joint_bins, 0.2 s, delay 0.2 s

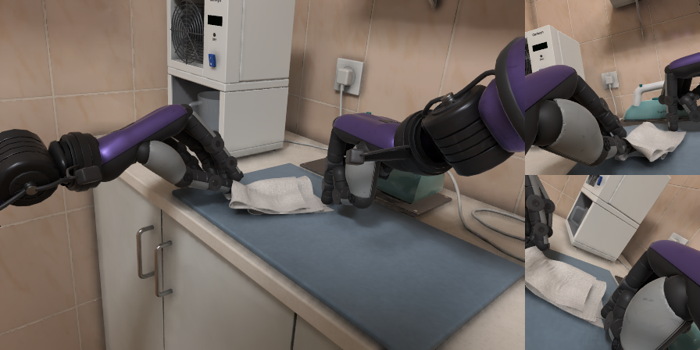R joints -51 135 31 103 -6 -18 130, 931 -348 872, 37 21 -91, 87 25 41, 0, tips 37 77 141, 30 87 219, 11 76 130, -17 70 116, -39 68 105. L joints 52 15 -51 91 -156 24 -135, 915 -148 898, 35 -72 -60, -72 20 -67, 0, tips 25 -69 219, 36 -91 220, 7 -88 219, -22 -88 212, -48 -91 192. Torso joints 341. Camera 169 -255 1204, 93 5 -37, 8 -99 7

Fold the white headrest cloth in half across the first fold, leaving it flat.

128 128 128 128 128 128 128 0 128 128 128 129 126 127 128 128 128 128 128 128 128 128 128 121 119 137 128 116 134 127 0 128 128 128 128 128 128 128 128 128 128 128 128 128 128 128 128
